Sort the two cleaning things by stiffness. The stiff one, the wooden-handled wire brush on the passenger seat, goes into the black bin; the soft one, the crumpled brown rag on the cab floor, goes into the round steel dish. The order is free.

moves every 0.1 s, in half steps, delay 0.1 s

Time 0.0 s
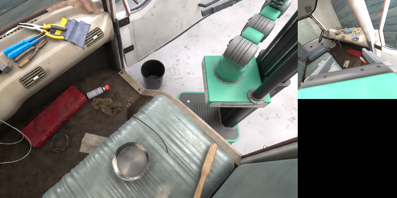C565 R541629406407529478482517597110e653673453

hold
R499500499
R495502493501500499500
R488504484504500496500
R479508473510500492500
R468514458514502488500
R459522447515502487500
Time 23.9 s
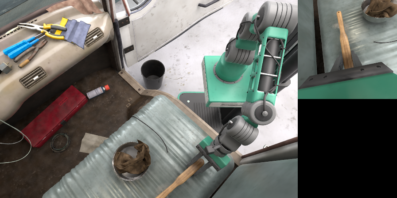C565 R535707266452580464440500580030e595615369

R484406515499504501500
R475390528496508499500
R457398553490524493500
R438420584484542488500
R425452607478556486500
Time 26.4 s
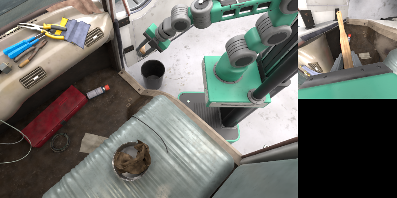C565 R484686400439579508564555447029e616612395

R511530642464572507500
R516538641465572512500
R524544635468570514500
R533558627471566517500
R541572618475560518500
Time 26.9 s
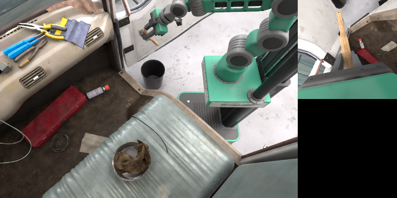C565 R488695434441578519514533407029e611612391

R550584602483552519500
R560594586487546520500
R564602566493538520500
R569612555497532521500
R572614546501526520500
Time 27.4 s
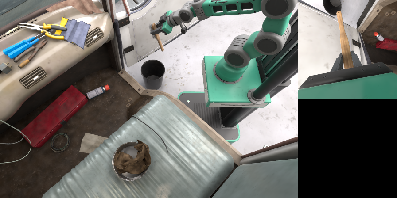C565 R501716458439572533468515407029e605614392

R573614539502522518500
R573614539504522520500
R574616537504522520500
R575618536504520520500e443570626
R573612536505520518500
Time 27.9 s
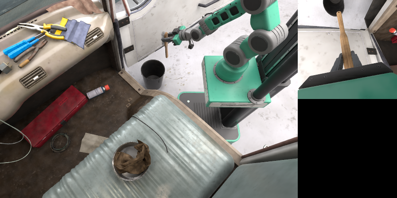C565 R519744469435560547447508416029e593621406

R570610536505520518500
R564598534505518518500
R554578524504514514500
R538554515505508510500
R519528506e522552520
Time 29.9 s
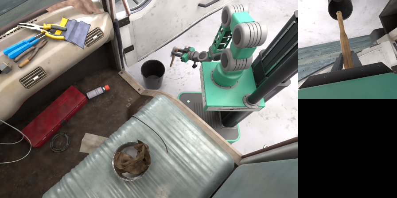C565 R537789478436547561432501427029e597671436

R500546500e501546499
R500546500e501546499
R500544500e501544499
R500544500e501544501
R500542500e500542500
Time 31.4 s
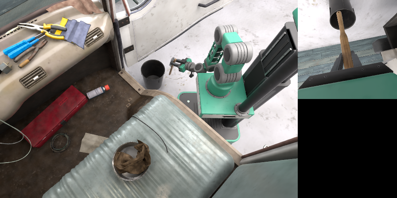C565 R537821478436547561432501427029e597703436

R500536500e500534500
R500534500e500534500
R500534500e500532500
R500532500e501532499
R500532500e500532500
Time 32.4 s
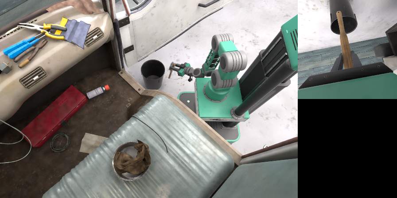C565 R537835478436547561432501427029e597718435

Re500502500
hold
hold
hold
R480502517
R461508535
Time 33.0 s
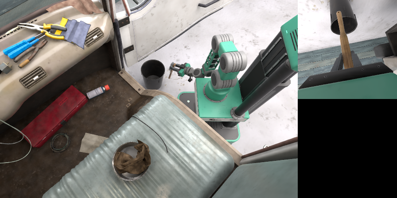C565 R537836478436547561432501427029e597719435

R439514553
R428514562
R423514568
R424518566
R434540559e436532531
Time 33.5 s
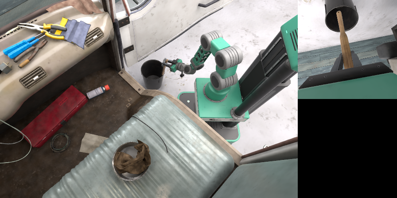C565 R521839493435546560432501427029e583719441

R446566548
R462594533
R477604522
R485612516
R487614515
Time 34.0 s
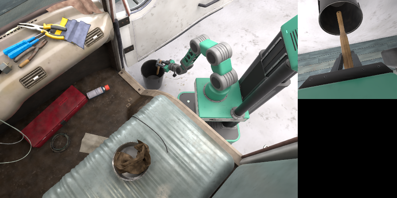C565 R510859503435546561432501427029e571735448

R487614515
R486612512
R485604516497500494500
R484596518492500490500
R481578521489500488500
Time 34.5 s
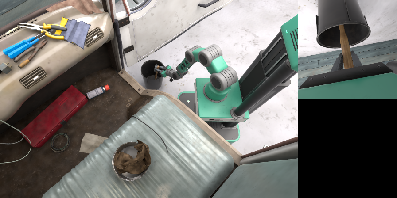C565 R506886507436548560432501426029e568762450

R481566518488500486500
R480556522488500484500
R478554521485500481500
R476554524482502481500
R476552524482502481500
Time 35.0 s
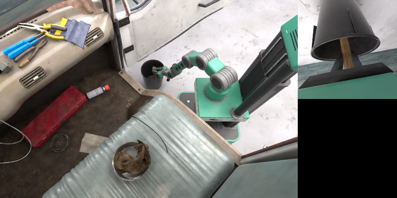C565 R500902512442562553433501426029e564773448

R476552524483500480500
R476548524483500480500
R476546521484500482500
R480538517487500485523
R489524509491500489500
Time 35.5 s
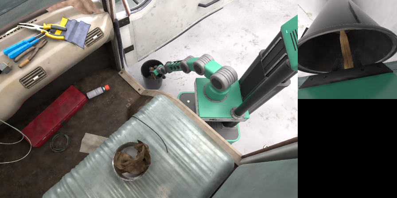C565 R494914518454577543432501426029e561785446

R496508504
hold
hold
hold
hold
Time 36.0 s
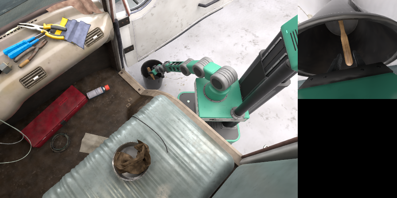C565 R493916519456580541432501426047e562791444

hold
hold
hold
R507480495
R514458488
R523426480
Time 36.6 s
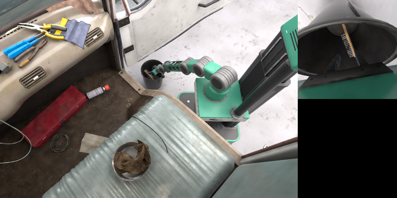C565 R494914518456580541432501426052e561789445

R532412470
R539396465
R545394460
R545398460
R541412464
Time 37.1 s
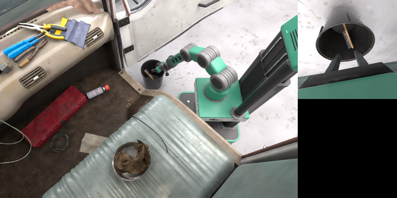C565 R502891510456580542432501426052e559757450

R532434470
R523452478
R512474487
hold
Re494496513
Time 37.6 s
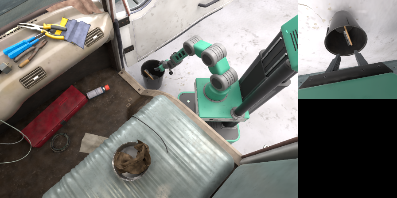C565 R508878504456580541432501426052e562738448

hold
hold
hold
hold
hold
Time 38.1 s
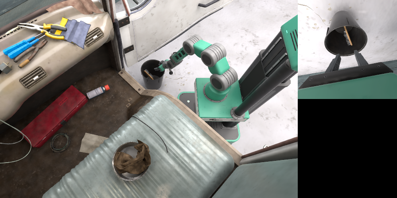C565 R508878504456580541433501426052e561737449

hold
hold
hold
hold
hold
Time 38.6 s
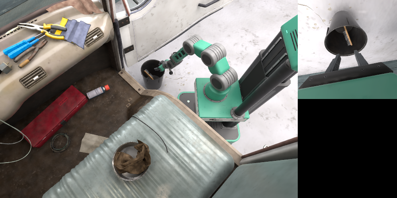C565 R508878504456580541433501426052e561737449

done
